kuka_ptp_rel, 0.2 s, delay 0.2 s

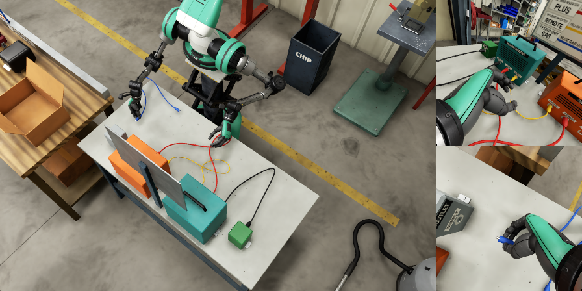R joints 38 13 -26 96 21 -110 126, 541 -99 70, 25 59 -77, 3 -80 -60, 10, tips 15 34 124, 24 58 125, 6 60 124, -10 43 56, -22 41 51. L joints -36 49 41 137 32 -51 102, 447 401 195, 71 -41 -57, -51 -86 -1, 28, tips 15 -26 124, 24 -69 125, 6 -68 125, -10 -40 66, -22 -39 59. Torso joints 290. Base. Camera 1189 1076 1936, -37 -32 -87, -63 77 -1

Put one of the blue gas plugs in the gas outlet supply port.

R: PTP_REL {A1 1.14, A2 0.43, A3 -0.90, A4 -1.84, A5 1.41, A6 0.96, A7 0.71}
R: GRIP(0.0)
R: SET_middle({middle_x 0.5, middle_y -1.3, middle_z -0.3})
L: PTP_REL {A1 0.01, A2 0.00, A3 -0.13, A4 -0.06, A5 -0.10, A6 0.06, A7 0.03}
L: GRIP(27.9)
